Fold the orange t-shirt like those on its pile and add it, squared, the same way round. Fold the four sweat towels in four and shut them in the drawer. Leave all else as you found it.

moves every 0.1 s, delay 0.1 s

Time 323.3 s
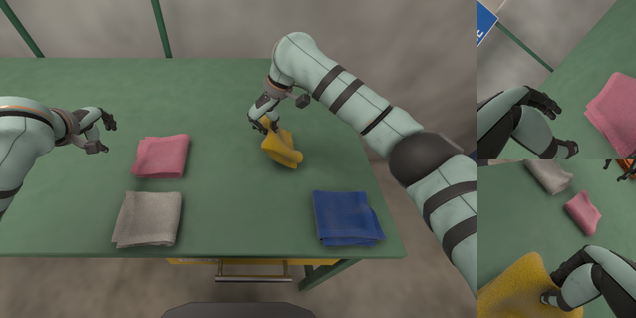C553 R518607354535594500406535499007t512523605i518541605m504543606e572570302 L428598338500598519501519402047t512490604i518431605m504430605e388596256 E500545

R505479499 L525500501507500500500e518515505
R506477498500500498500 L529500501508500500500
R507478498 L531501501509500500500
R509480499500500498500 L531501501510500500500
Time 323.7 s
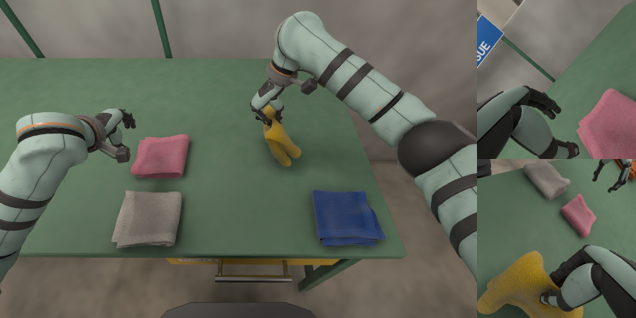C553 R521598354537593500407537499007t512522605i518541605m504542606e574565304 L440599339500595530501530405048t512491604i518430605m504430605e396602258 E500545

R510480499 L531502501509500500500
R510481498500500499500 L532502501508500500500
R512482498 L532503501507500500500
R514483498500500499500 L531504501507500500500
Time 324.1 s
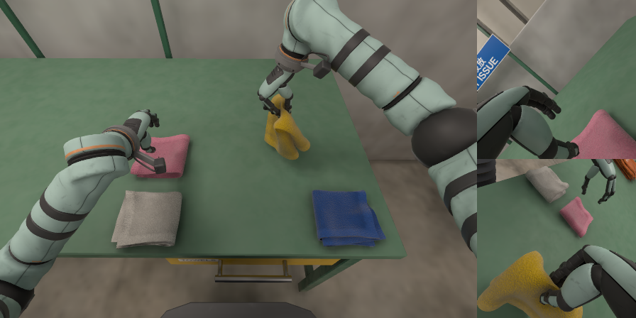C553 R525590354538592501408538499007t512522605i518541605m504542606e577560304 L453600341499591542502542409048t512491604i518430605m504430605e405608260 E500545

R515484497500500498500 L531504501508501500500
R516485497 L530505500508501500500e515505505
R517485497 L530506499507500500500e515505505
R518486496500500499500 L530506500507500500500e517505504
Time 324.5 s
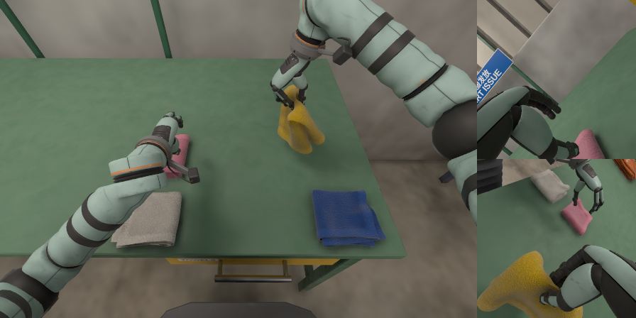C553 R532584353540592501408540499007t512522605i518541605m504542606e582555303 L467603342499585552501552415048t512491604i518430605m504430605e413611261 E500545

R519488496500500498500 L530506500507500500500e517504503
R520489496499500498500 L528506499507500500500e516504503
R518491497 L525506499506501500500
R515493497500500499500 L521505499505501500500
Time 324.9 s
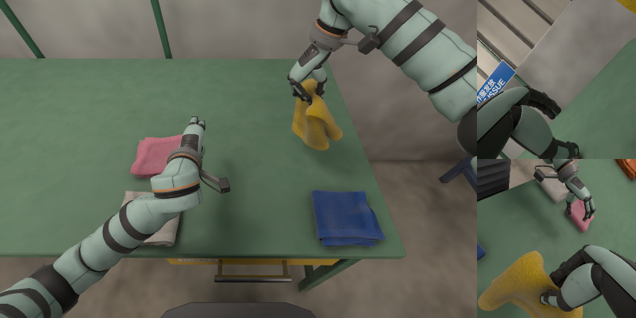C553 R541580352541591500409541499007t512522605i518541605m504542606e587553302 L479606343499580561501561420048t512491604i518430605m504430605e420614262 E500545

R513494497 L516504499504500499500
R510496497500500499500 L512503499503500499500
R505497498 L507501499
hold
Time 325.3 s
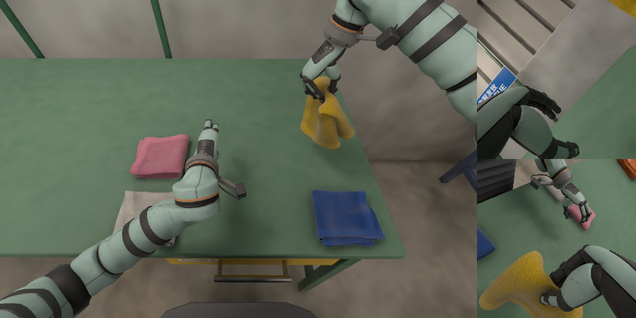C553 R545579351542591501409542499007t512522605i518541605m504542606e590552300 L485608343499577564501564423048t512491604i518430605m504430605e424615262 E500545

hold
hold
hold
hold
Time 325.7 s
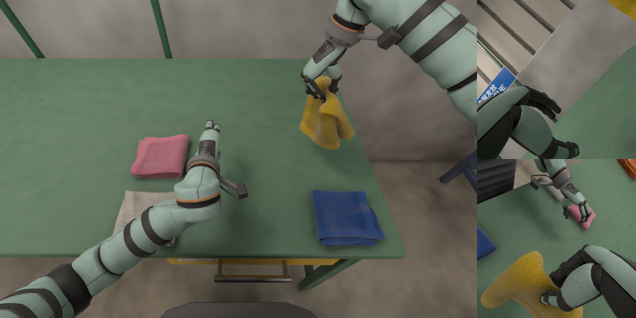C553 R545579351542591500409542499007t512522605i518541605m504542606e591551300 L485608343499577564501564423048t512491604i518430605m504430605e424615262 E500545

R499499498 L498498499
hold
hold
R499498499
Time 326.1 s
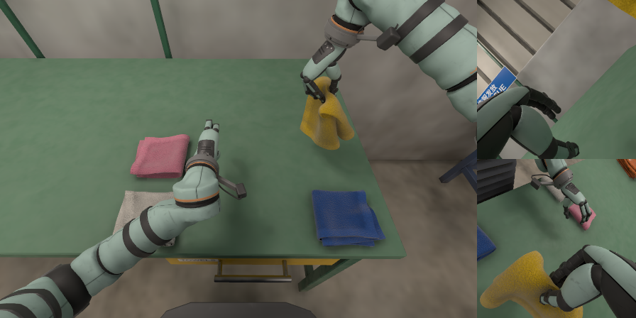C553 R545579351542591500409542499007t512522605i518541605m504542606e591552300 L485608343499577564501564423048t512491604i518430605m504430605e424615262 E500545

hold
hold
hold
hold
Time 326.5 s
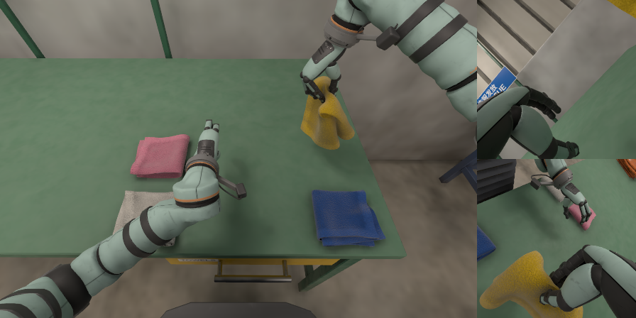C553 R545579351542591500409542499007t512522605i518541605m504542606e590552300 L485608343499577564501564423048t512491604i518430605m504430605e424615262 E500545

B499500500
B494500500
B485500500
B475500500
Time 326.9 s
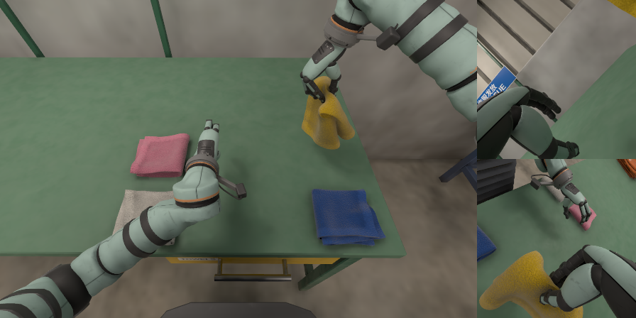C554 R545579350542591500409542499007t512522605i518541605m504542606e591551298 L485608342499577564501564423048t512491604i518430605m504430605e424614260 E500545

B466500500
B457500501
B449500501
B444500500
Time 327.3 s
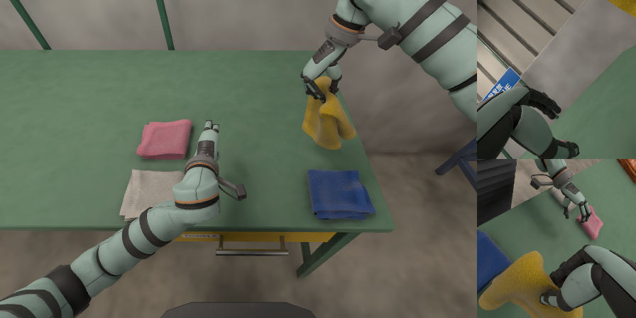C553 R545579350542591500409542499007t512522605i518541605m504542606e591551299 L485607342499577564501564423048t512491604i518430605m504430605e424615261 E500545

B439500500
B436499501
B434499501
B433500500
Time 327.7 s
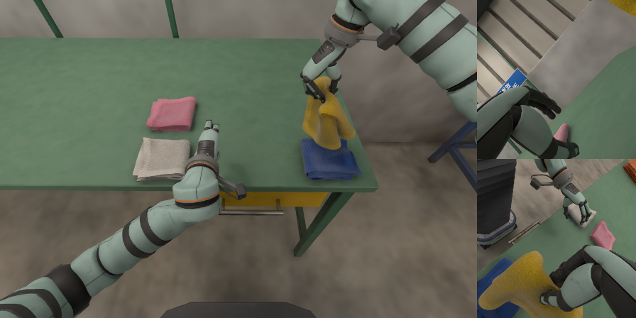C553 R545579351542591500409542499007t512522605i518541605m504542606e591551300 L485608342499577564501564423048t512491604i518430605m504430605e424615262 E500545

B435500500
B438500501
B443500501
B449500500
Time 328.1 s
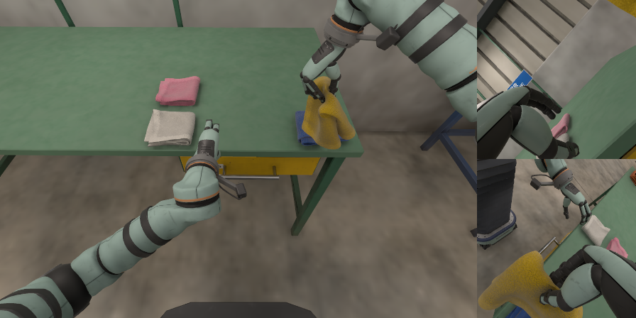C553 R545579352542591501409542499007t512522605i518541605m504542606e590552301 L485607343499577564501564423048t512491604i518430605m504430605e424615263 E500545

B455500500
B463500500
B473499500
B482499500
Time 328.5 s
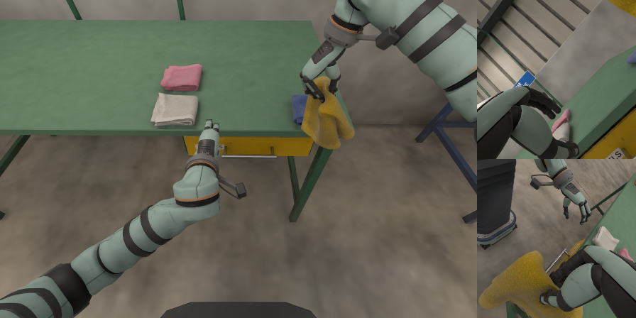C553 R545578352542591501409542499007t512522605i518541605m504542606e590552302 L485607344499577564501564424048t512491604i518430605m504430605e424615264 E500545

B492500500
hold
hold
hold
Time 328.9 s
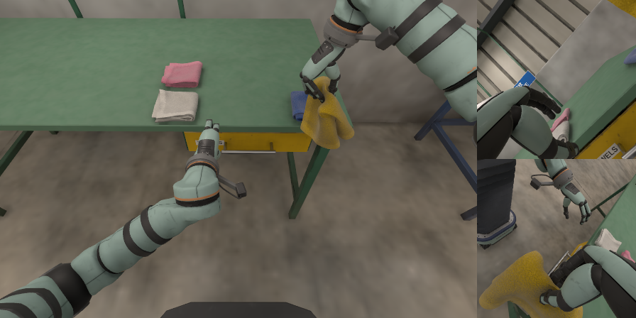C553 R545579352542591500409542499007t512522605i518541605m504542606e590552300 L485608343499577564501564423048t512491604i518430605m504430605e424614262 E500545

hold
hold
hold
hold
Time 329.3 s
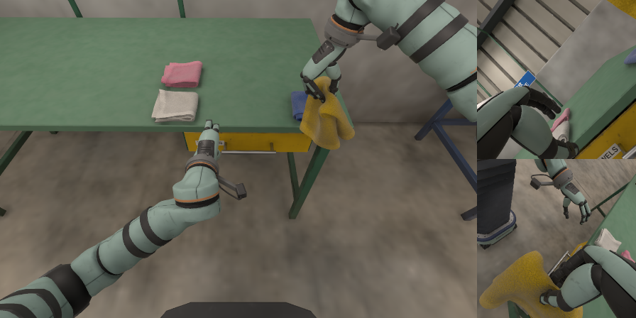C553 R545579351542591501409542499007t512522605i518541605m504542606e590552301 L485607343499577564501564423048t512491604i518430605m504430605e424615263 E500545

hold
hold
hold
R500500498 L500500498
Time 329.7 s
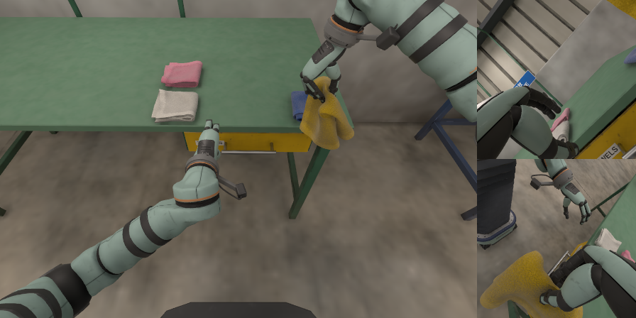C553 R545579351542591500409542499007t512522605i518541605m504542606e590551300 L485608343499577564501564423048t512491604i518430605m504430605e424615262 E500545

R500507499e503500502 L500507499e500508502
R499517500499500500500e506503504 L499517500499500500500e500519503
R499524501e507511505 L499524500e501526503
R500525501e507515505 L500525500e501527502
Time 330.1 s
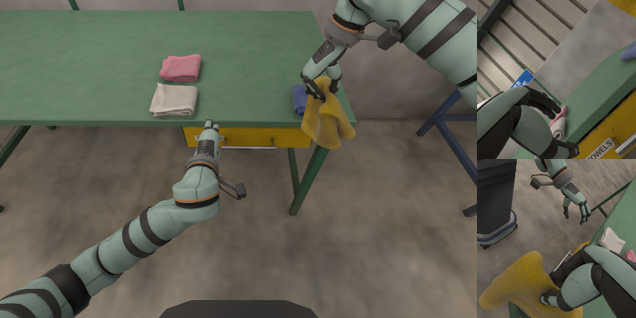C555 R545580348542591500409542498007t512522605i518541605m504542606e593547298 L485609340499577563501563423048t512491604i518430605m504430605e424615259 E500545

R500522499e507515505 L500522499e501526502
R500516497e506514505 L500517498e501525504
R499512497e506512505 L500513498e502525505
R499507497e505509506 L499508499501500500500e503525508
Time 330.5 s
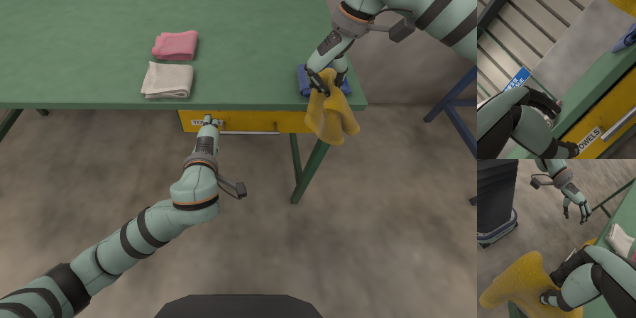C558 R545578342542591500409542498007t512522605i518541605m504542606e597542294 L485606333499577563501563423048t512491604i518430605m504430605e424615254 E500545

R500500498501500500500e503502503 L499500499
L500497499501500500500
R499495497
R499499497
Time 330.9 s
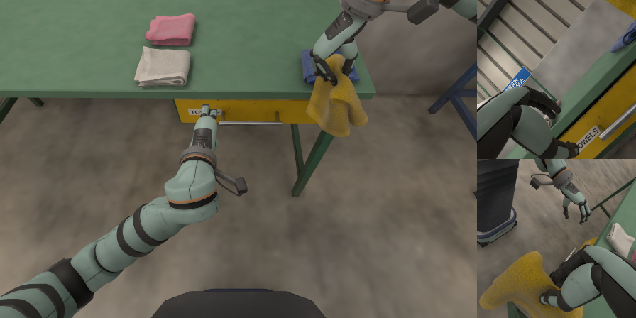C559 R545573339542591501409542499007t512522605i518541605m504542606e598538292 L485602331499577564501564423048t512491604i518430605m504430605e425615253 E500545

hold
hold
hold
hold
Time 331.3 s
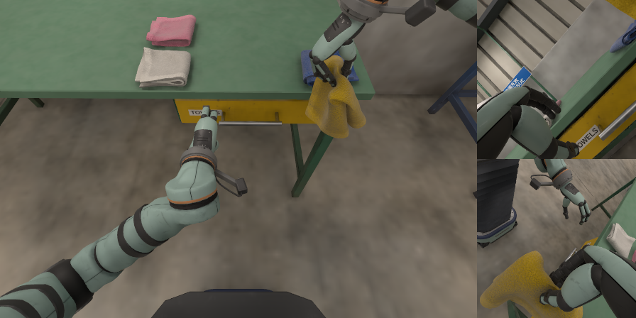C559 R545574339542591500409542499007t512522605i518541605m504542606e598538292 L485603331499577564501564423048t512491604i518430605m504430605e425615253 E500545

hold
hold
hold
hold
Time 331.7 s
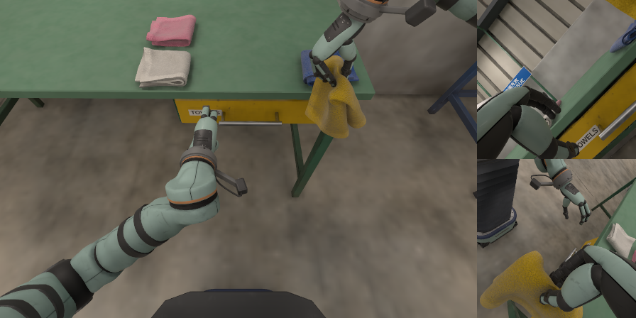C559 R545574339542591501409542499007t512522605i518541605m504542606e598538292 L485603331499577564501564423048t512491604i518430605m504430605e425615253 E500545

hold
hold
L499498499
hold
hold
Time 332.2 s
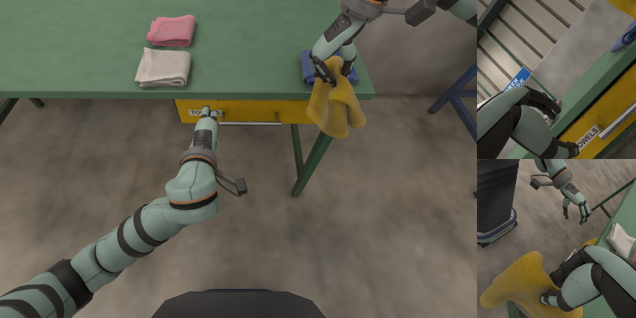C559 R545574339542591501409542499007t512522605i518541605m504542606e598538292 L485603331499577564501564423048t512491604i518430605m504430605e425615253 E500545

hold
hold
hold
L506500501t500496500i500502500m500502500
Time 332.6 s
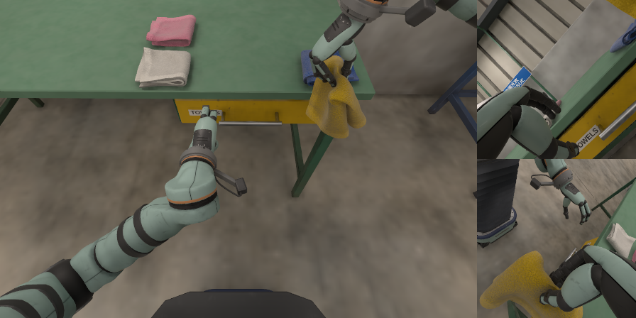C559 R545574339542591501409542499007t512522605i518541605m504542606e598538292 L485603331499577564501564423048t512491604i518430605m504430605e425615253 E500545

L512502503501500500500m500501500
L517504505t501488499i500507499m500504499
L520505507501500500500t500499500i500501500m500501500
L523507509502500500500t501492500i500506500m500504500
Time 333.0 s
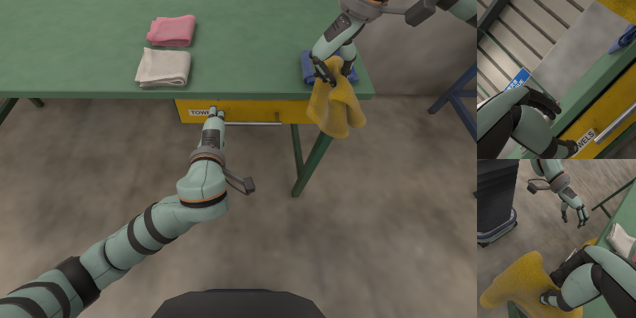C559 R545574339542591501409542499007t512522605i518541605m504542606e598538292 L491605333499576565501565424038t513484604i518434605m504433605e431615255 E500545

L524510510502500500500t500503501i500500501m500502501e516496513
L523511512502500500500
L521512514502501500500
L518513515503501499500i500499500
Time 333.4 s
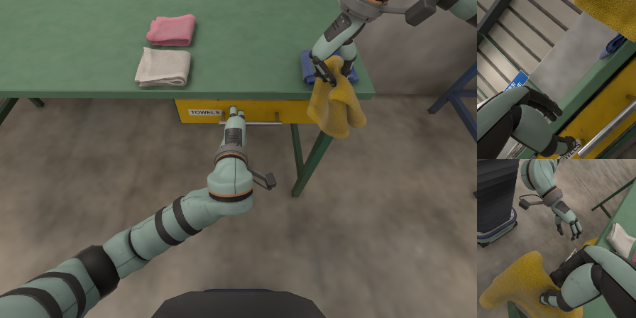C559 R545574339542591501409542499007t512522605i518541605m504542606e598538292 L501610339498574567501567426037t513485605i518435606m504435606e438613260 E500545

L516515516503500499500
L511517517502500500500
L507518518502501500500
L503517518
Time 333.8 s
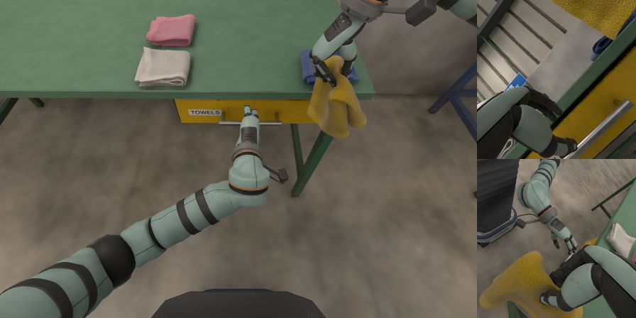C559 R545574339542591501409542499007t512522605i518541605m504542606e598538292 L507617347499571570501570429039t513486605i518435606m504435606e443610264 E500545

L500516516e504492512
L499512513e503492511
L498509510e503495507
Le502497504
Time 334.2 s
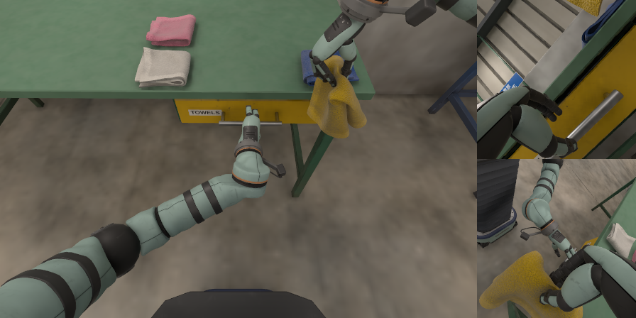C559 R545574339542591501409542499007t512522605i518541605m504542606e598538292 L508625354499571571501571429039t513486605i518435606m504435606e444608268 E500545

L499500500
hold
hold
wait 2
L499501503
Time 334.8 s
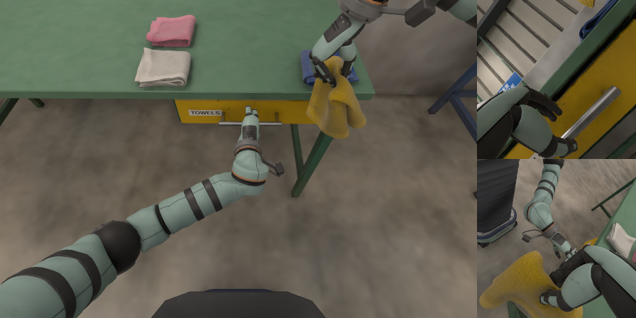C559 R545574339542591501409542499007t512522605i518541605m504542606e598538292 L508626355499571570501570429039t513486605i518435606m504435606e444608268 E500545

L499505506
L500507508
L500508509
L499507508
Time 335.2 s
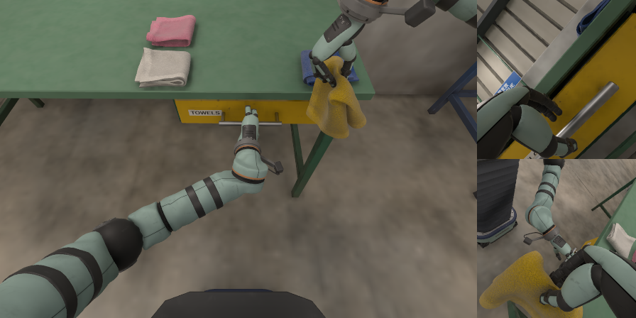C559 R545574339542591501409542499007t512522605i518541605m504542606e598538292 L508629358499571571501571429039t513486605i518435606m504435606e446606270 E500545

L499505507
L499502504
hold
hold
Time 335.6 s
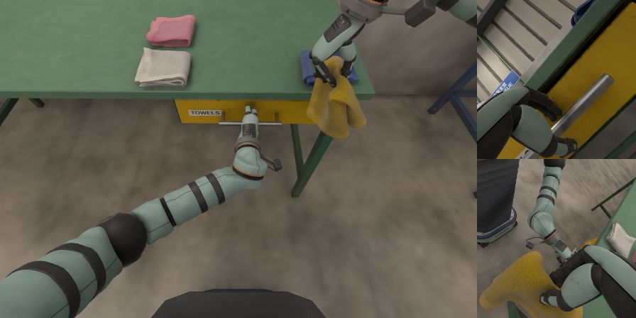C559 R545574339542591501409542499007t512522605i518541605m504542606e598538292 L508631361499571570501570429039t513486605i518435606m504435606e447605271 E500545

Lt500497500i500503500m500504500
Lt500494500i500506500m500506500
hold
Lt500494500i500506500m500506500
Lt500495500i500506500m500506500
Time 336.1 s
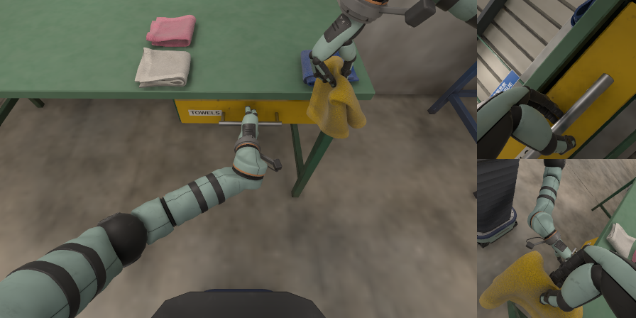C559 R545574339542591501409542499007t512522605i518541605m504542606e598538292 L508631361499571570501570429027t513481605i518440606m504441606e447605271 E500545

Lt500495500i500506500m500506500
Lt500495500i500506500m500506500
Lt500495500i500506500m500506500
Lt500494500i500506500m500506500
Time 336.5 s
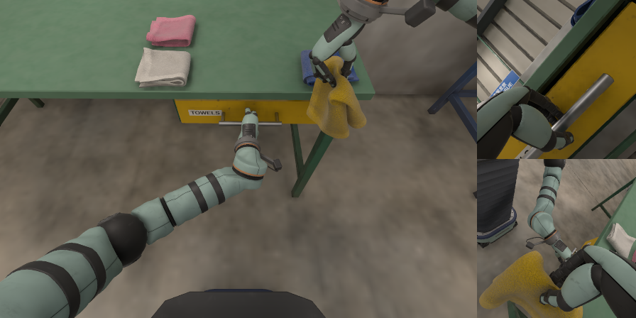C559 R545574339542591501409542499007t512522605i518541605m504542606e598538292 L508631361499571570501570429015t513475605i518448606m504448606e447605271 E500545

Lt500494499i500506499m500506499
Lt500499499i500507499m500506499
Lm500506499
Li500504500m500505500
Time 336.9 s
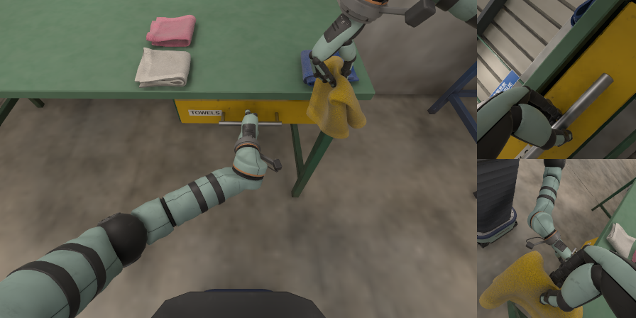C559 R545574339542591501409542499007t512522605i518541605m504542606e598538292 L508631361499571570501570429007t513474605i518455605m504456605e447605271 E500545

Lt500494498i500502499m500501499
Lt501482494i499508496m500503497
Lt503473489i499514493m500506496
Lt503471487i499516492m500508495
hold
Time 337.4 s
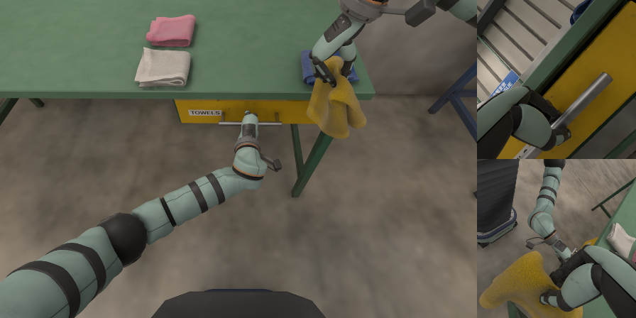C559 R545574339542591500409542499007t512522605i518541605m504542606e598538291 L508632361499571570501570429000t513470603i516457604m503458604e447605271 E500545

Li500515492
hold
Lm502506497
L499495497i499514493
L499495494
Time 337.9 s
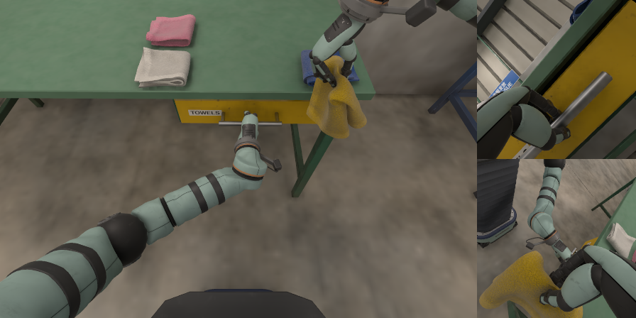C559 R545574339542591500409542499007t512522605i518541605m504542606e598538291 L508632361499571570501570429000t513470604i518458604m504458604e447605270 E500545

L500495491499500500500
L500495486
L500494482499500500500t502477489i499518491m500508495
L500494478498500500500t503477488i499518491
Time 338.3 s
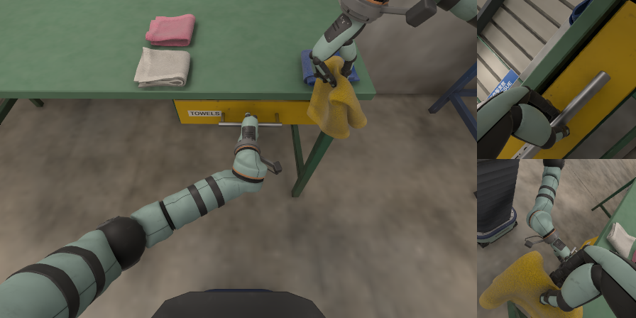C559 R545574339542591500409542499007t512522605i518541605m504542606e598538290 L508632357499572569501569428000t513467603i517454605m505456605e446607267 E500545

L500494475497500500500
L500494474497500500500e494507491
L500494474497500500500
L500494475496501500500
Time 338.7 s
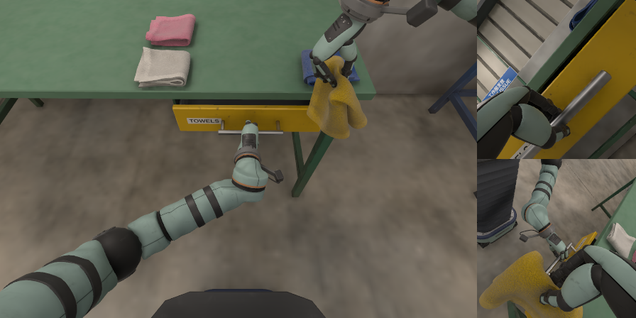C559 R545574338542591500409542499007t512522605i518541605m504542606e598538290 L508632349498575566501566425000t514467603i519454605m505456605e444610263 E500545

L501494475496501499500
L501494474496500499500
L501493474496500500500
L501493474496500500500
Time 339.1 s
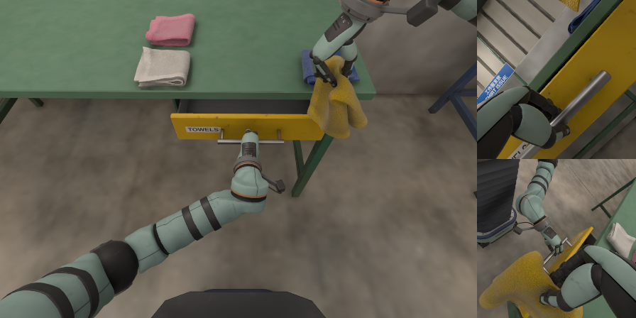C559 R545574339542591500409542499007t512522605i518541605m504542606e598538290 L508632341499580561501561420000t514467603i519454605m505456605e443613258 E500545

L500494474496500500500e498505490
L500494474496501500500
L501493474496501500500
L501493475496500500500
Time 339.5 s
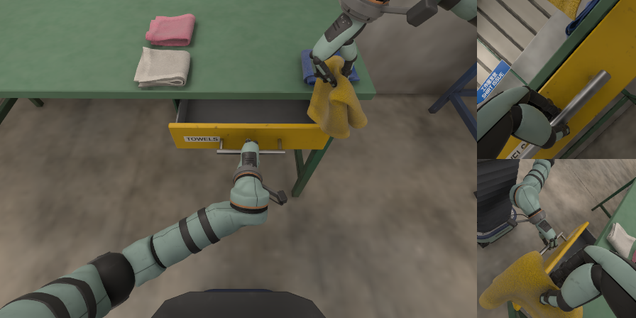C559 R545574339542591500409542499007t512522605i518541605m504542606e598538290 L508632333499583556501556417000t514467603i519454605m505456605e442616253 E500545

L500493476496500500500
L501493477497501500500
L501493479497501500500
L500493482
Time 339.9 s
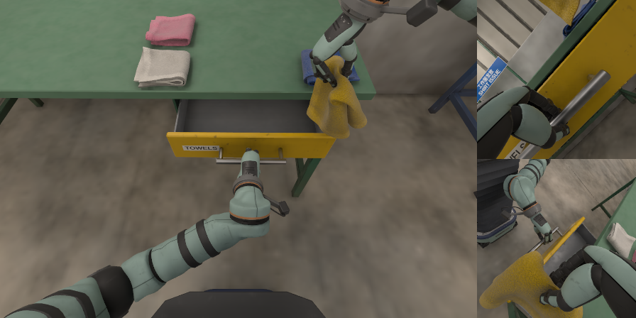C559 R545574339542591500409542499007t512522605i518541605m504542606e598538290 L508632326499586551501551414000t514466603i519455605m505456605e442618248 E500545

L501493485498500499500
L501493489
hold
hold
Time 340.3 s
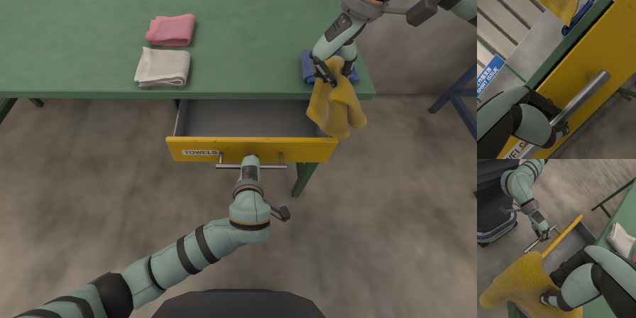C559 R545574339542591500409542499007t512522605i518541605m504542606e598538290 L508633324499587550502550413000t514466603i519455605m505457604e442618246 E500545

hold
hold
hold
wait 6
L501493488499501500500
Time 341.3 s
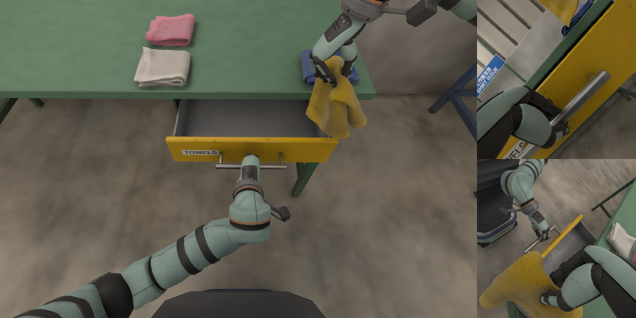C559 R545574339542591500409542499007t512522605i518541605m504542606e598538290 L508633323499587549502549413000t514466603i519455605m505457604e442618246 E500545

L500494482498501500500
L500494480497500500500e500502493
L501495480497500500500
L501496481497501500500
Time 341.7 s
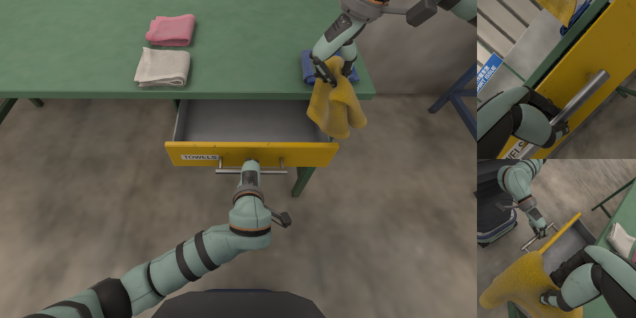C559 R545574339542591500409542499007t512522605i518541605m504542606e598538291 L508633318499589546501546411000t514465602i519454605m505457604e442619243 E500545

L500496482497501499500
hold
L501495491499500500500
hold
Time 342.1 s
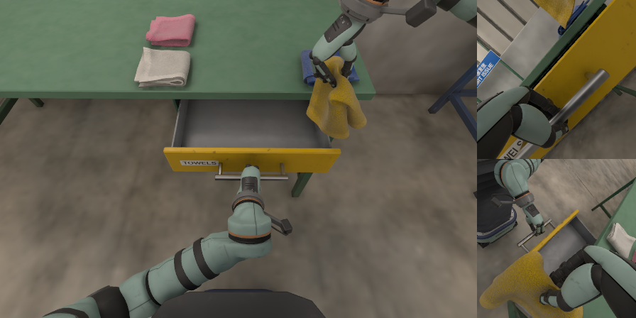C559 R545574339542591500409542499007t512522605i518541605m504542606e598538291 L508633315499590544502544410000t514464602i519454605m505457604e443620241 E500545

hold
hold
L500495491
L500495488499501500500
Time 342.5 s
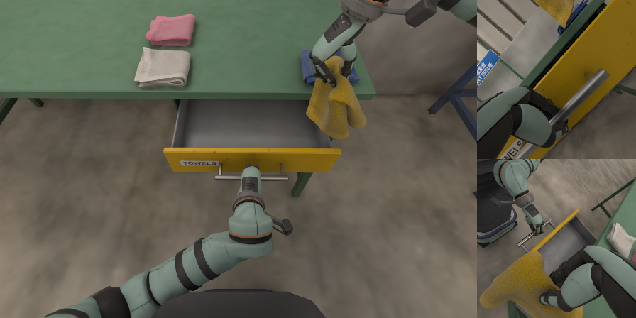C559 R545574339542591500409542499007t512522605i518541605m504542606e598538291 L508633315499590543502543410000t514464602i519454605m505457604e443620240 E500545

L501495485498501500500
L501495484498500500500
L500495483498500500500
L500495482498501500500
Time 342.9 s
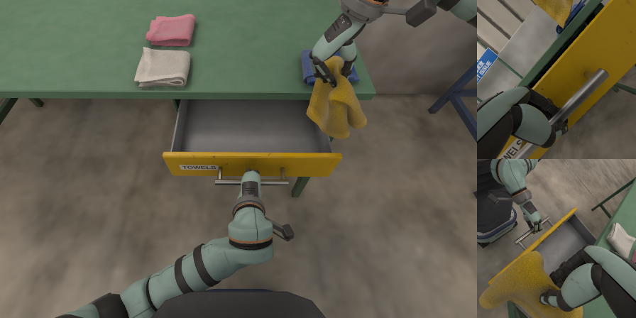C559 R545574339542591500409542499007t512522605i518541605m504542606e598538291 L508633311499591540502540409000t514463602i519454605m505457604e444621237 E500545

L501495482498501500500
R499497497 L501495483498501500500
L500495485
L500495487499500500500
